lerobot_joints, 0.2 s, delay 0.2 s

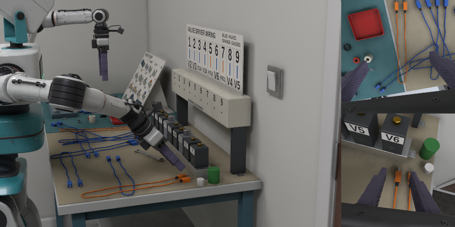R joints 99 59 -118 114 47 -45 66, 566 -247 55, 63 13 -77, 20 -98 0, 48. L joints -14 117 23 99 117 -93 18, 392 437 247, 0 0 -100, 0 -100 0, 128. Torso joints 370. Base. Camera 220 -1800 626, 20 95 -24, 98 -21 -2
{"right_j1.pos": 98.9, "right_j2.pos": 58.5, "right_j3.pos": -118.5, "right_j4.pos": 113.7, "right_j5.pos": 47.1, "right_j6.pos": -44.8, "right_j7.pos": 65.6, "right_grip.pos": 37, "left_j1.pos": -13.6, "left_j2.pos": 116.8, "left_j3.pos": 22.7, "left_j4.pos": 99.3, "left_j5.pos": 116.9, "left_j6.pos": -92.6, "left_j7.pos": 18.5, "left_grip.pos": 100, "t1.pos": 370.1, "forward.pos": 0.0, "left.pos": 0.0, "turn_left.pos": 0.0}

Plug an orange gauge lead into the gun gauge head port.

{"right_j1.pos": 98.2, "right_j2.pos": 58.2, "right_j3.pos": -118.4, "right_j4.pos": 113.1, "right_j5.pos": 46.6, "right_j6.pos": -44.5, "right_j7.pos": 65.8, "right_grip.pos": 37, "left_j1.pos": -13.6, "left_j2.pos": 116.8, "left_j3.pos": 22.7, "left_j4.pos": 99.3, "left_j5.pos": 116.9, "left_j6.pos": -92.6, "left_j7.pos": 18.4, "left_grip.pos": 100, "t1.pos": 370.1, "forward.pos": 0.0, "left.pos": 0.0, "turn_left.pos": 0.0}
